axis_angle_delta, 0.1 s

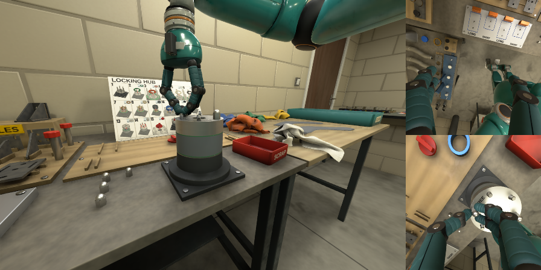R 447 -227 999, 0 0 -100, -86 -51 0, 3, tips 0 -11 145, 12 9 146, -12 10 146. L 339 403 1263, 0 0 -100, 0 -100 0, 126, tips 0 75 145, 12 -74 147, -12 -74 147. Base. Head -40 15. Camera 175 -60 1020, 74 -62 -26, -64 -77 0

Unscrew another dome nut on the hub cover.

right position: -0.1 0.0 0.0; rotation: 0.00 0.00 -1.00 7.5; gripper: 0.9; thumb: 0.0 -0.4 0.0; index: 0.0 0.4 0.0; middle: 0.0 0.4 0.0
left position: 0.0 0.0 0.0
base: 0.0 0.0 0.0
